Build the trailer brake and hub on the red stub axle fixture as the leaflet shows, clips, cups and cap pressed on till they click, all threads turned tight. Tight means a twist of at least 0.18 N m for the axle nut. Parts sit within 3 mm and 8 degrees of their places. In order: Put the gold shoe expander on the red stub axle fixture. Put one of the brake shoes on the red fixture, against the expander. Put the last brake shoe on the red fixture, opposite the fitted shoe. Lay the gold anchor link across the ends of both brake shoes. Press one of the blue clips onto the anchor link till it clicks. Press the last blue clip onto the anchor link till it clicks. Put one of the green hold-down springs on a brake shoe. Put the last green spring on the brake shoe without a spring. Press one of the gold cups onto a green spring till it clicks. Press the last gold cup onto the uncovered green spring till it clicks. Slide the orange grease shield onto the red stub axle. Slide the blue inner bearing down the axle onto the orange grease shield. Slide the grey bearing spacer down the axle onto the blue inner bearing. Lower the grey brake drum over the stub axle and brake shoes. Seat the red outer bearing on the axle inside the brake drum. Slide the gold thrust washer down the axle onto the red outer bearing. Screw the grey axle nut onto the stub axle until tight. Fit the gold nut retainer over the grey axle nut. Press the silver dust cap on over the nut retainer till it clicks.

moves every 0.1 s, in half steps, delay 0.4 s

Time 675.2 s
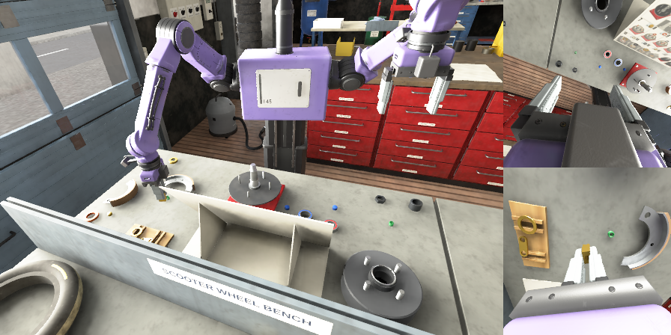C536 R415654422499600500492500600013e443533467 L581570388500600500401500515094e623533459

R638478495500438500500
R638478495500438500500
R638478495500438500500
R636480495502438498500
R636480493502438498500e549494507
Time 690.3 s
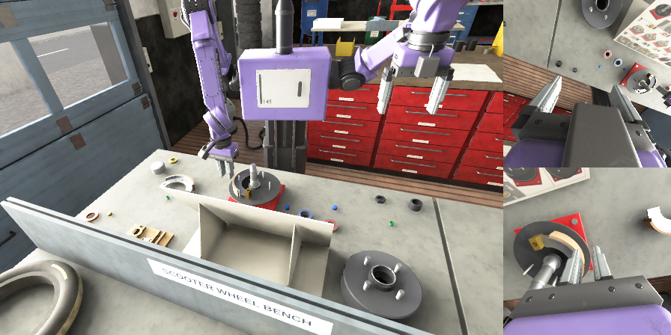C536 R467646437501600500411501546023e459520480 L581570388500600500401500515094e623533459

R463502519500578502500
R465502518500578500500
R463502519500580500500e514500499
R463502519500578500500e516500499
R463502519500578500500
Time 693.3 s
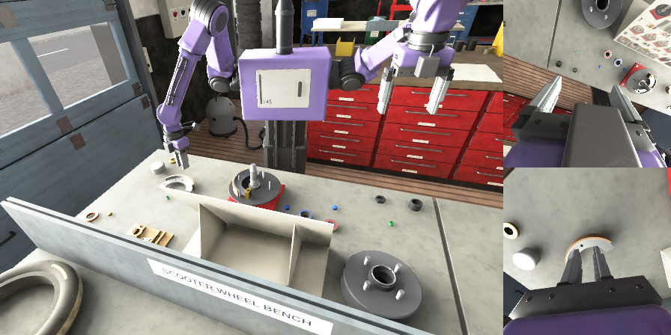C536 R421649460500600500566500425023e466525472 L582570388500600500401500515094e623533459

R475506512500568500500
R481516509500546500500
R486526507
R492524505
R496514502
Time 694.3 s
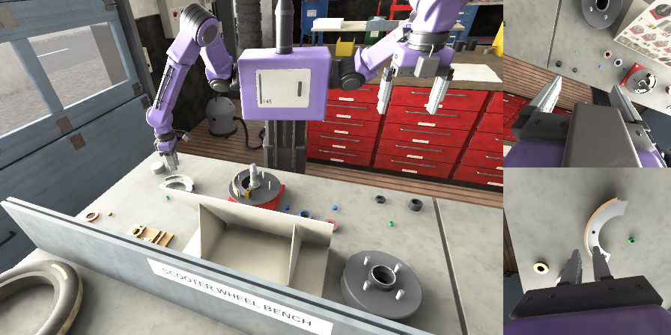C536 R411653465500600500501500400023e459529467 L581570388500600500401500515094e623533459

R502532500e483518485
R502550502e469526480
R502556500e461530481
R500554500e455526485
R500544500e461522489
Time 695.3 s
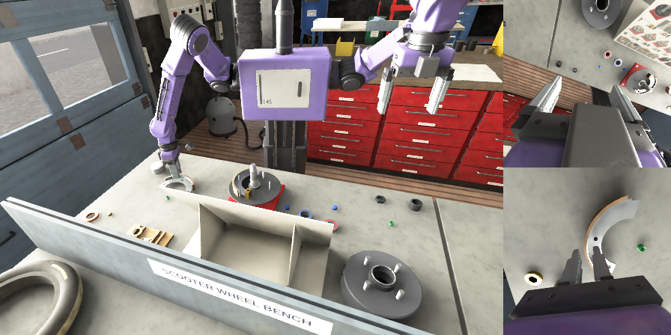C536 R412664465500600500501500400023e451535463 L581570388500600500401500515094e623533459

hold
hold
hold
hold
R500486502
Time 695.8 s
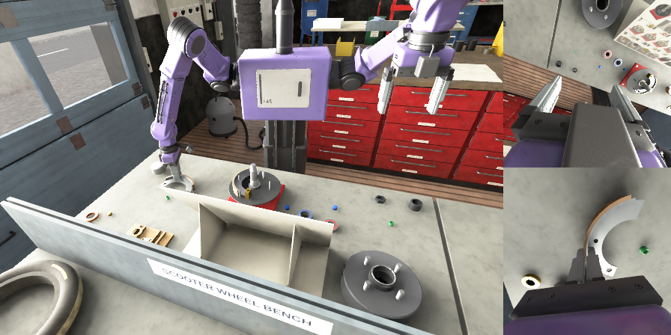C536 R412666465500600500501500400007e450536463 L581570388500600500401500515094e623533459

R500468500
R502442496500490500500
R505420492500478500500
R507396485500460500500
R509382481500448500500
R509376477500440500500e590456554
R511384479502442498500e572458559
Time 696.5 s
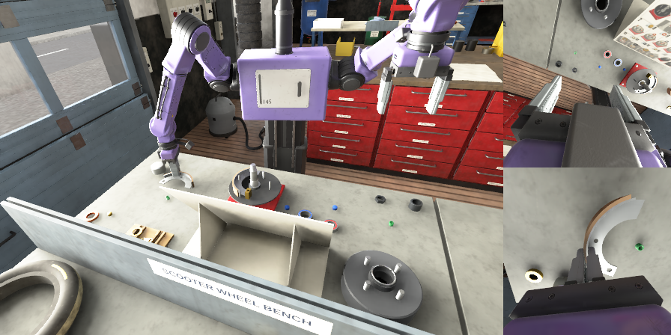C536 R412659464500600500506500400008e456532465 L581570388500600500401500515094e623533459

R507406484502452498500e544462557
R505434488500466498500e521470549
R501464492500480500500e508482530
R500484496e505494514
R500494498e500498504
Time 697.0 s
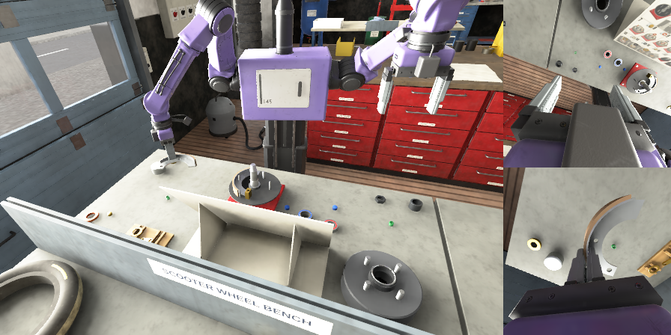C536 R414637461500600500540500408008e471524474 L582570388500600500401500515094e623533459

Re498500500
hold
R502498498
R507498491498492498500
R515496481498480498500
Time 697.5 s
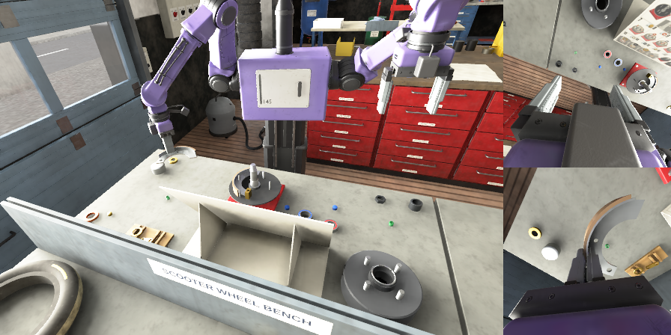C536 R414631459500600500551501414008e474520480 L581570388500600500401500515094e623533459

R528494464500460498500
R539490447500444500500
R548490435500430500500e503492518
R551488428498424500500e497490518
R553488426498422498500e493492515
R555488426498422498500e496496506
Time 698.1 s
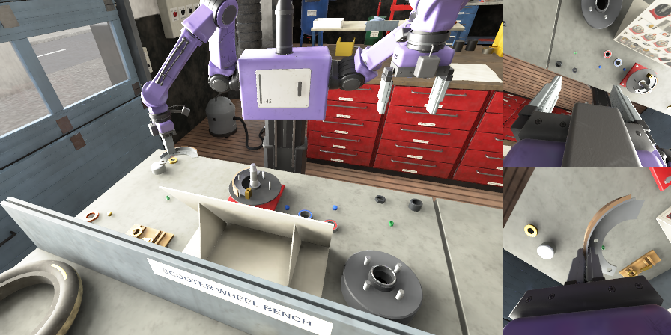C536 R416630457500600500559500419008e474520481 L581570388500600500401500515094e623533459

R559488426500422498500e500500502
R565488425500422500500e490498503
R574486431500422500500e485494509
R578486441500422498500
R579486457498422498500
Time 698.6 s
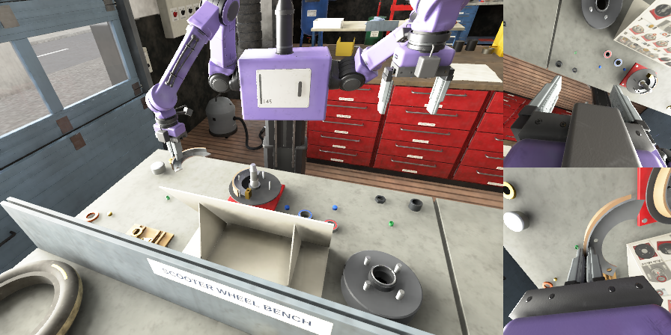C536 R426628442500600500592500460008e475518483 L581570388500600500401500515094e623533459

R576488469498424498500
R571488483500424498500
R568490491500422498500
R566488500500422500500
R571490505500422500500
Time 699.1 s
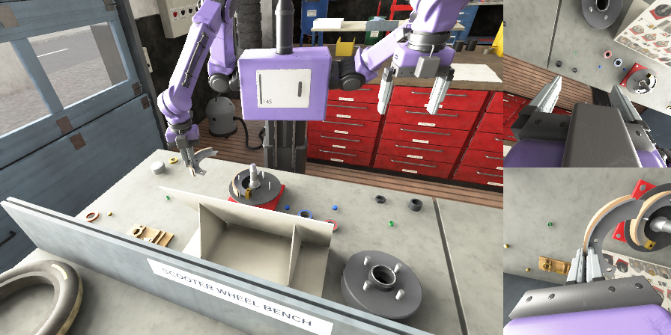C536 R441626428500600500599500517008e474518484 L581570388500600500401500515094e623533459

R577488509500422500500e506490524
R585488512502422498500e506492524
R589488512500422500500e505492522
R591488514500424500500e499494520
R591488512500424500500e497494516
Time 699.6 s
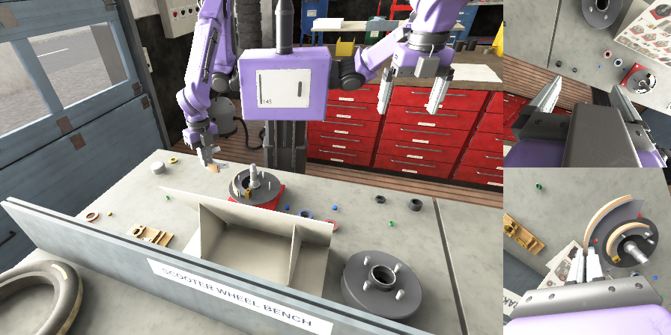C536 R457624426500600500570500571008e473515490 L581570388500600500401500515094e623533459

R589486514502424498500e495496512
R589488514502422498500e482498503
R589486514502422500500e472498496
R591488512500422500500
R587488512500422500500e471504484
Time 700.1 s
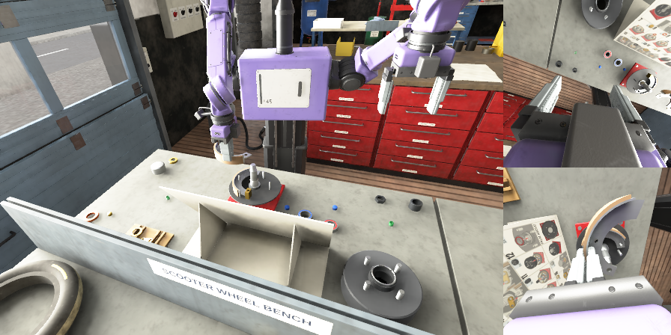C536 R476622429500600500521500598008e474513494 L582570388500600500401500515094e623533459

R577490511500422498500e466508476
R565492510500422498500e466510472
R555498506500422498500e474512470
R549506507500424500500e484514467
R549528507500424500500e495520456
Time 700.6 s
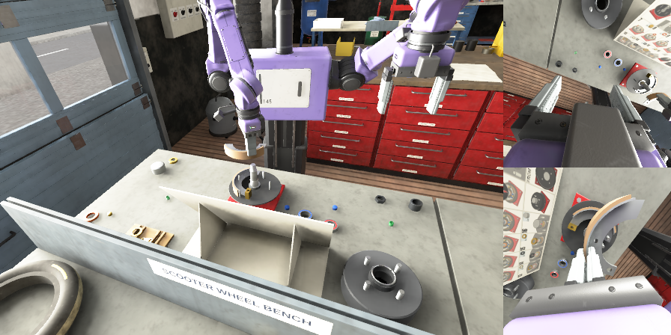C536 R493620431500600500470500595008e470513493 L581570388500600500401500515094e623533459

R551550509500424500500
R538576505500422500500
R522590505500422500500
R508592501500424500500
R500586502500430500500
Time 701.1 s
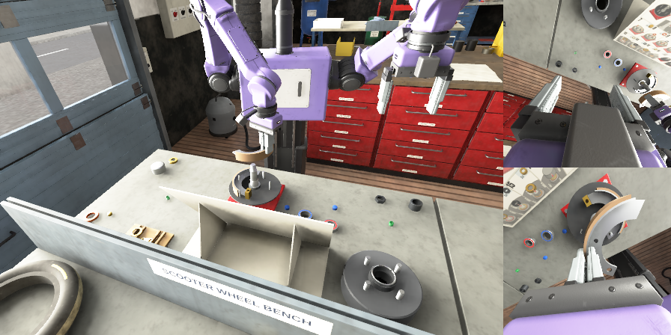C536 R506621433500600500420500560008e465517484 L581570388500600500401500515094e623533459

R498568502498448500500
R498550502498470500500
R500528502
hold
hold
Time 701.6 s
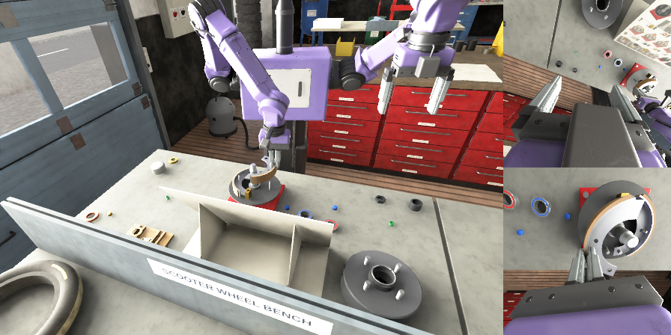C536 R511638433500600501401500513008e465524473 L582570388500600500401500515094e623533459

hold
R498508500
R498518500
R498528500
R500534500
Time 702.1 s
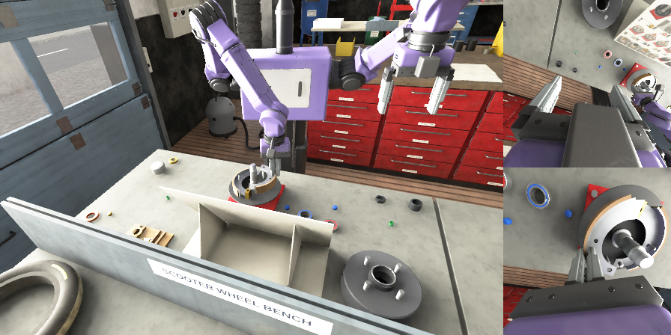C536 R511645433500600500400500500008e466528469 L582570388500600500401500515094e623533459

R500534500
R500532502
R500520502
hold
hold
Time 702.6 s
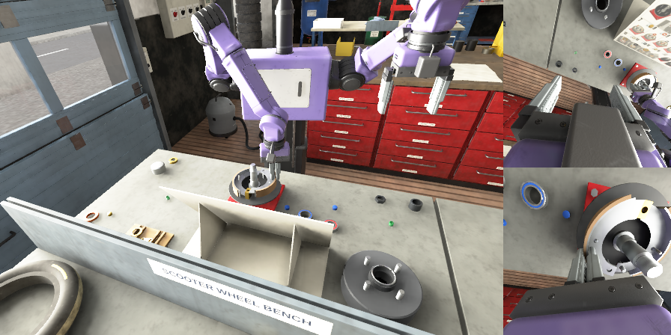C536 R510649433500600500400500500008e468529467 L582570388500600500401500515094e623533459

R500502500500500500500
hold
R500502500500500500510
R500502500500500500509
R500500500
R500484500
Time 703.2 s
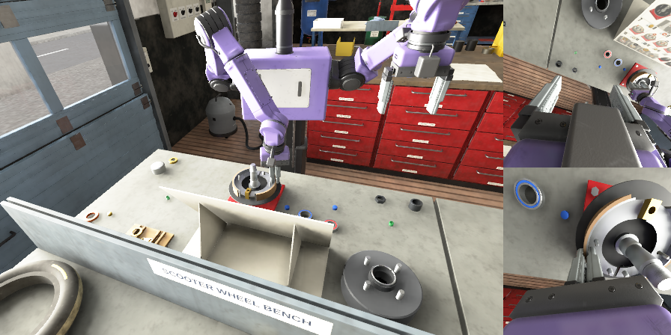C536 R510653433500600500400500500008e469531465 L581570388500600500401500515094e623533459

R500464502
R500428500502510500500
R498400500502522500500
R494378498504534500500
R484372497504540500517
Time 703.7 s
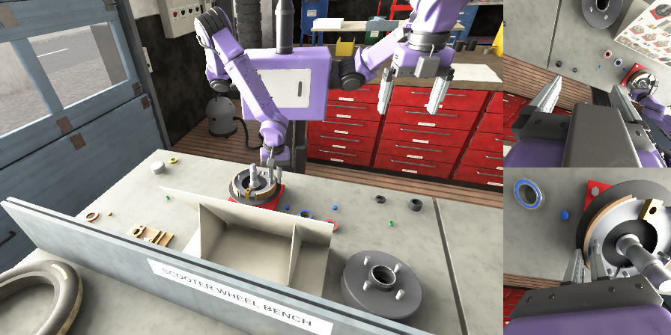C536 R510653433500600500400500500017e469531465 L582570388500600500401500515094e623533459

R459394485506548500500e460462559
R432428472508554499500
R409470460508558499500
R397500453508560497500
R386518449506558498500
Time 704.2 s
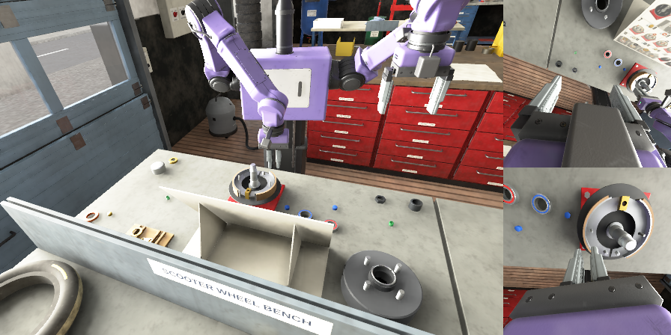C536 R509633433500600501401500516022e462523475 L582570388500600500401500515094e623533459

R378526448506556498500
R374526446504552498500
R374526444504552498500
R372526442502550498500
R372528442502550498500
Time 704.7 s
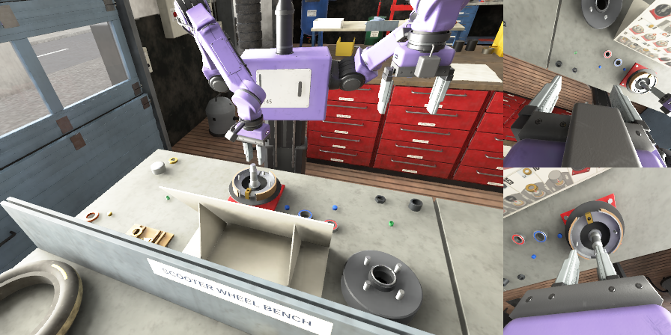C536 R490626424504600506418500557034e451522479 L581570388500600500401500515094e623533459

R372528442502550498500
R374526442502552496500
R374526442502552496500
R374526442502552496500
R372528442502552496500
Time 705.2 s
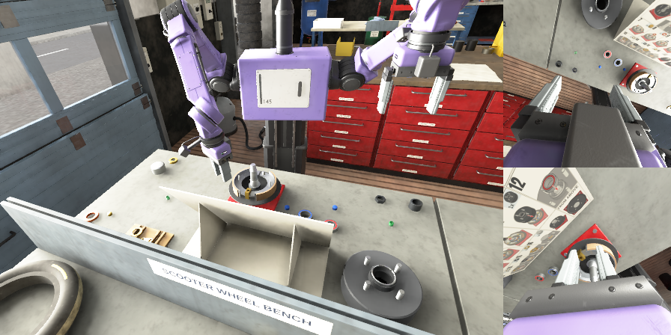C536 R466631414509599507441500581034e442527476 L581570388500600500401500515094e623533459

R374528442500552496500
R374526440500552496500
R374526440500550496500
R374526440500550496500
R378530442498552496500
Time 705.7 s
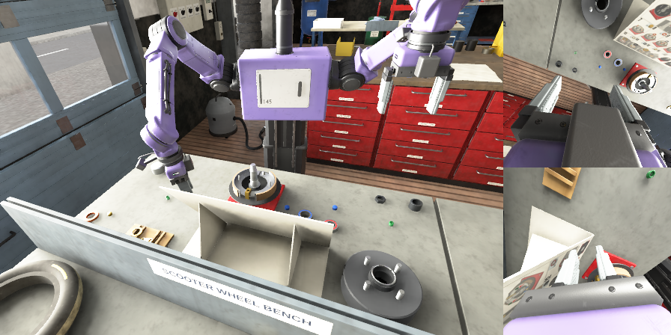C536 R439636402514599505475499597034e433537470 L581570388500600500401500515094e623533459

R403548452498552496500
R432566466498548496500
R467572480498532498500
R487560491
R500538496
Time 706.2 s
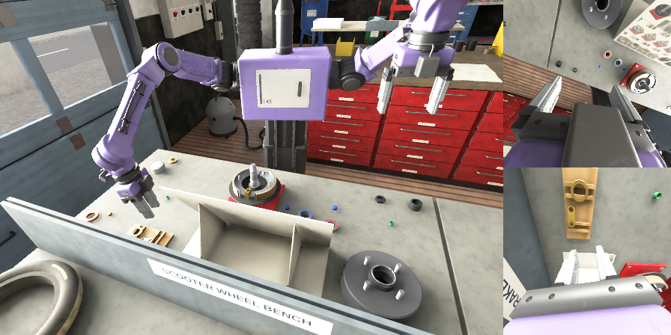C536 R410643389519598498516499599034e425557462 L581570388500600500401500515094e623533459

hold
hold
hold
hold
R502512498
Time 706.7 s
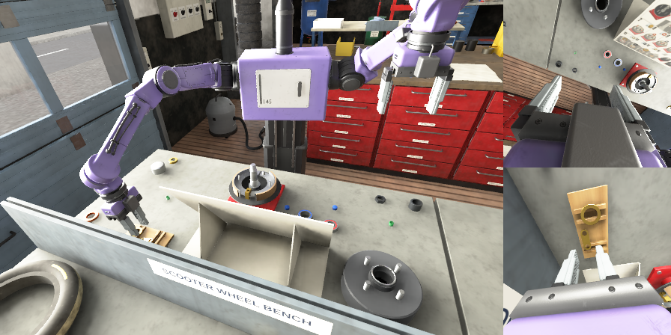C536 R404655385519598494534499594034e424567459 L581570388500600500401500515094e623533459

R502528498498498498500
R502548500
R502558500496498498500
R502558500
R502546500
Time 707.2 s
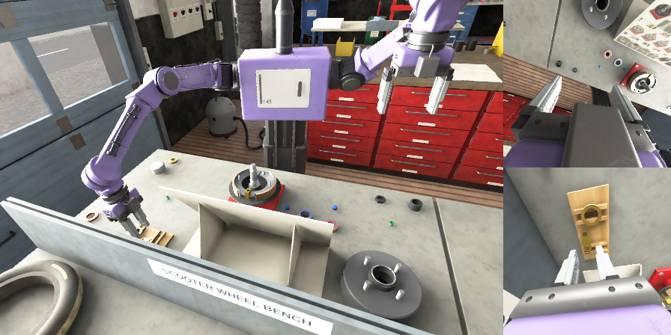C536 R404656385519598494534500594034e424567459 L581570388500600500401500515094e623533459

R500528500
hold
hold
R500500500500500500466
hold
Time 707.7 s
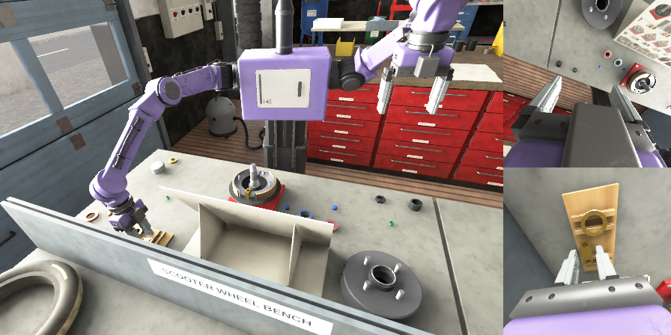C536 R404667385520598492533501595034e424575457 L581570388500600500401500515094e623533459

hold
hold
hold
hold
R502484502
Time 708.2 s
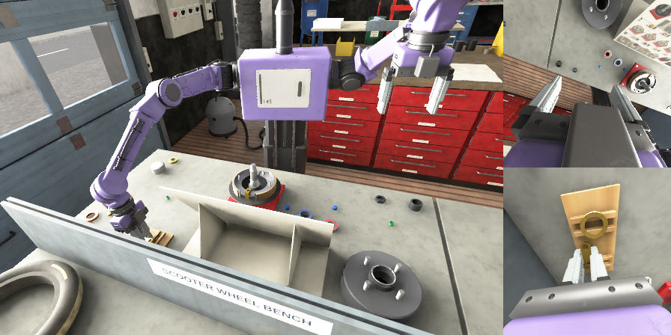C536 R404667385520598492533501595017e424575457 L581570388500600500401500515094e623533459

R509468507
R534458528500500502500
R562458556500500504500e510384523
R587464578502500506500e520368535
R596466592504502506500e531374538
R599468596504502506500e537388540
R601468595504502504500e545398537
R598470594504502504500
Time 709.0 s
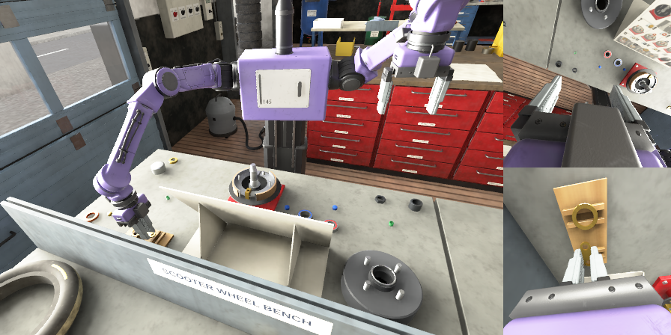C536 R408662388519598492533501595017e423564460 L581570388500600500401500515094e623533459

R600470594504502506500
R600470593504502506500
R602468593504500506500
R602468591504500506500
R606466587504502506500
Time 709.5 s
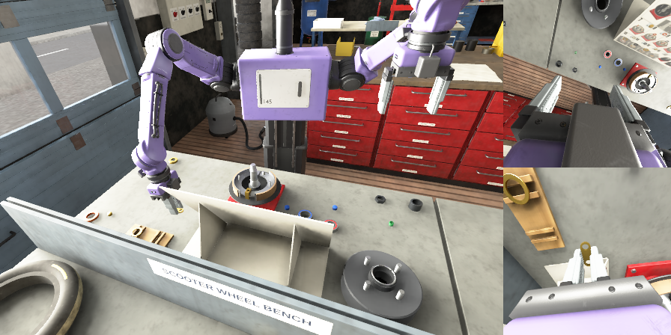C536 R431655409515599493534501594017e434536469 L581570388500600500401500515094e623533459

R610464579504502506500
R613460571504502506500
R618458560
R622454552504500504500
R623452546504502504500
